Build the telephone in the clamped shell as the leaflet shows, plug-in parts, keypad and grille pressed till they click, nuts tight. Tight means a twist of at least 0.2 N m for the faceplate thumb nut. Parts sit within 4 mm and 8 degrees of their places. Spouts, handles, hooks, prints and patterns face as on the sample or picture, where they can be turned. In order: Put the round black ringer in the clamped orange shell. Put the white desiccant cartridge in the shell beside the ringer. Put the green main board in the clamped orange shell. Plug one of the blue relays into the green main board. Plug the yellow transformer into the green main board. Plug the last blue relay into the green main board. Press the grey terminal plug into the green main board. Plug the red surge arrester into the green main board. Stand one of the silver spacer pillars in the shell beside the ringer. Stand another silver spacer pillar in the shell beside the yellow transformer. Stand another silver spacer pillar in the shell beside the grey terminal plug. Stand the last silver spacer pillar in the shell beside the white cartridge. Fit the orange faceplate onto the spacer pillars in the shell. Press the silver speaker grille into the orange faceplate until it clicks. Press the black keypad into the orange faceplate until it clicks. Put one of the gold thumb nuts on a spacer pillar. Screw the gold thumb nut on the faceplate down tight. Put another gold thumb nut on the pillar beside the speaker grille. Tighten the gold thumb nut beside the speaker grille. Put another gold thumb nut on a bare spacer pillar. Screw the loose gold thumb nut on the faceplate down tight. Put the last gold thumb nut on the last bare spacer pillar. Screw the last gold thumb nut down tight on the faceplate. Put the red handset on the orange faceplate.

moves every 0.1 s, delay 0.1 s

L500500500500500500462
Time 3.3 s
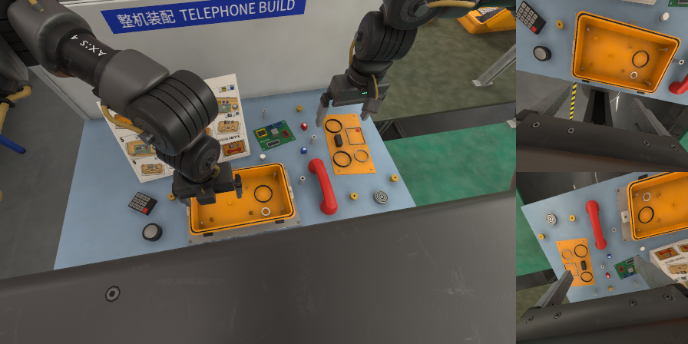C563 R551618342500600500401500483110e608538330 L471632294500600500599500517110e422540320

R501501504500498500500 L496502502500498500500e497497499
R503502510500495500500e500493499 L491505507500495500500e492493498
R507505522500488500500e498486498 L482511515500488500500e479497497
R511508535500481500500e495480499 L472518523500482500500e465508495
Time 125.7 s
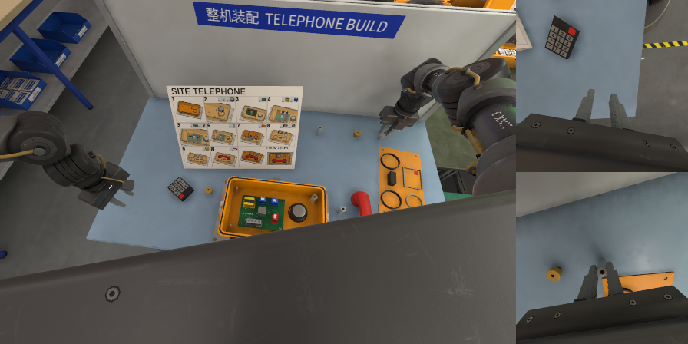C563 R622686380500600500599500488017e601582328 L398663305500600500459500409028e355558281

R490467495500503501500
R479457489499507501500
R463454483499512501500
R448459477499516500500
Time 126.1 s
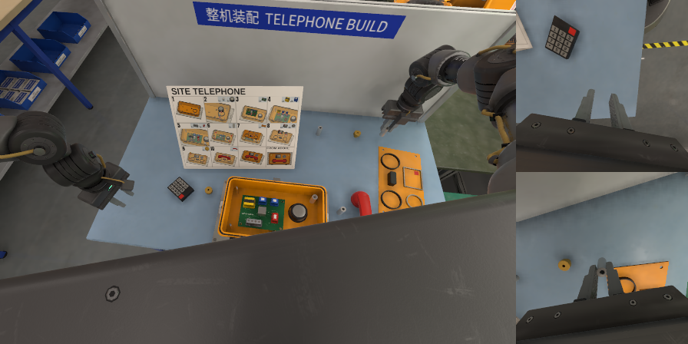C563 R618675379500600501599500484017e611570327 L398663305500600500459500409028e355558281

R438469473499519500500
R434478471499521500500
R432486471499522501500
R431492470499522501500
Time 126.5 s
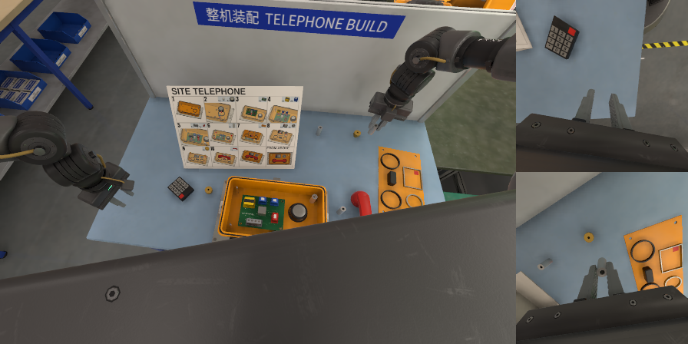C563 R594661368501600501591499459017e619560323 L398663305500600500459500409028e355558281

R430496469499522501500
R431498469499522500500
R431499470499522500500
R431500470499522500500e463510521
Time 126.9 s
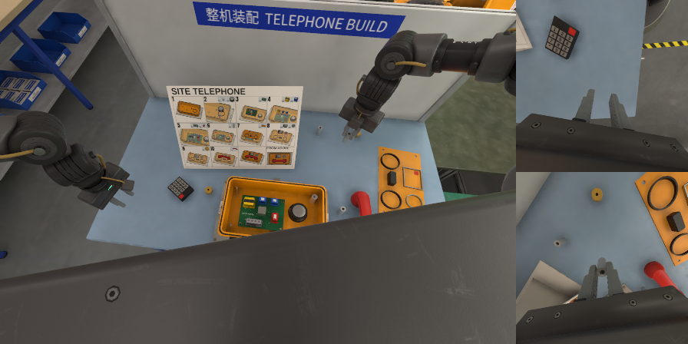C563 R567659357501600500575500434017e610563328 L398663305500600500459500409028e355558281

R431500470499522501500e457508522
R432500470499522501500e451502523
R431500469499522500500e443501523
R431500470500522500500e434496522
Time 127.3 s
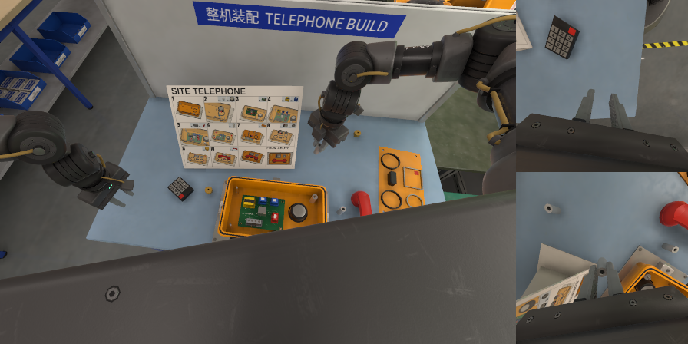C563 R541659345500600500553500415017e592565337 L398663305500600500459500409028e355558281

R431500470500522500500e432500517
R431499470500523500500e430496513
R433500470499523500500e428499507
R433499470500522500500e428500502
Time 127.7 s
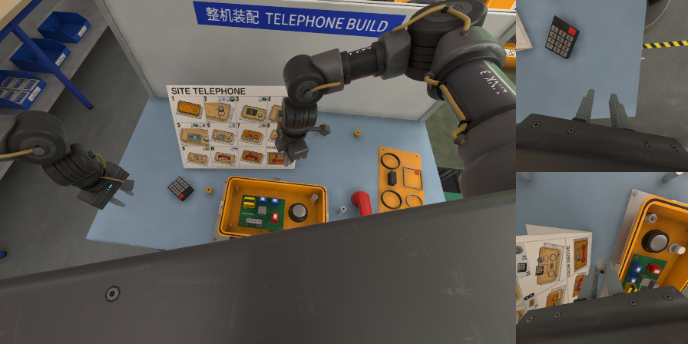C563 R518659335500600500530500405017e572564342 L398663305500600500459500409028e355558281

R435499472500521500500e430503496
R438500473500520501500e433498492
R448502478500517501500e445499490
R459503482500513500500e459502490
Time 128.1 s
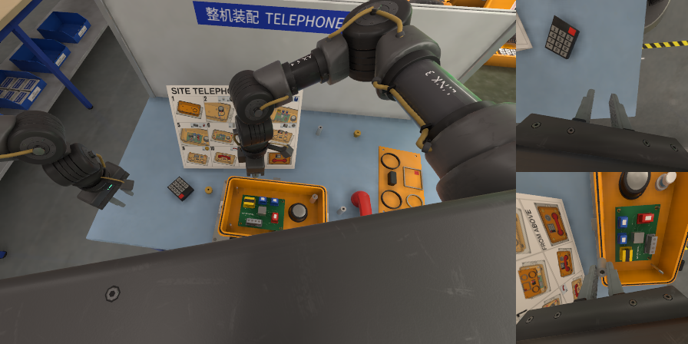C563 R490659323500600500499500400017e539564340 L398663305500600500459500409028e355558281

R475506489500509500500
R488509494
R496509498
R499506500
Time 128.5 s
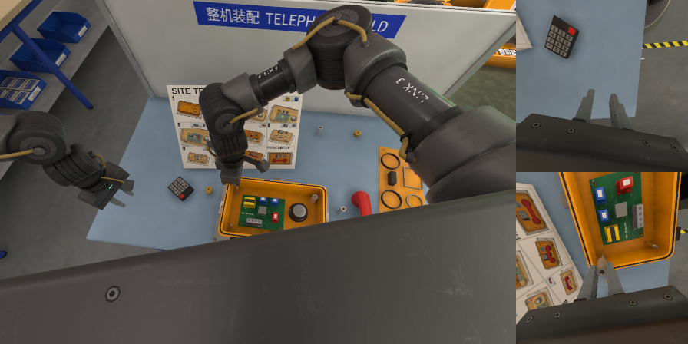C563 R480662319500600500489500401017e532567338 L398663305500600500459500409028e355558281

hold
hold
hold
R500502500
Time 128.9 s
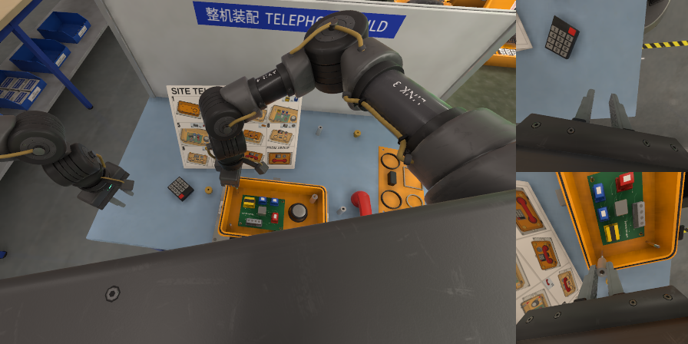C563 R480663319500600500489500401017e532568337 L398663305500600500459500409028e355558281

R500504500
R500507500
R500508500
R500509500
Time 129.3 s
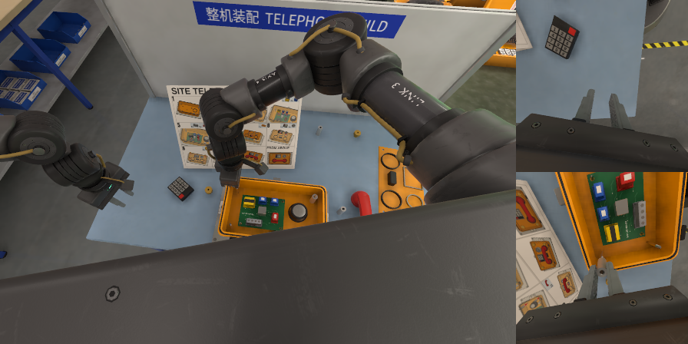C563 R480665319500600500489500401017e531569337 L398663305500600500459500409028e355558281

R500510500
R500513500
R500516500
R500519500
